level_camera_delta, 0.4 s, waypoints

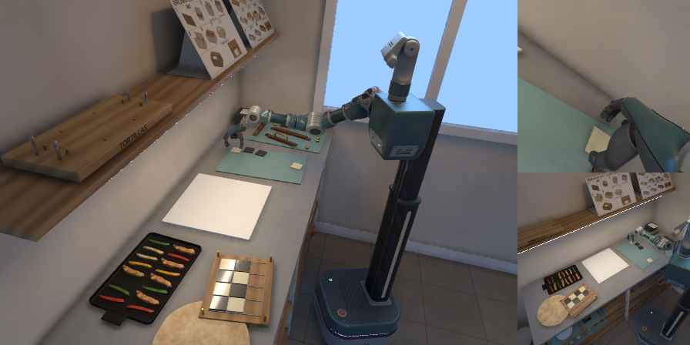R -101 956 1779, -1 100 -1, -95 0 32, 62, tips 15 8 124, 23 85 125, 7 85 125, -10 40 66, -21 39 60. Base. Camera 1009, 2 53 84, 100 -3 0

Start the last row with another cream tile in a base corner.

R501506510500499500501t500500500i500500500m500501500r500500500l500501499 B500500500
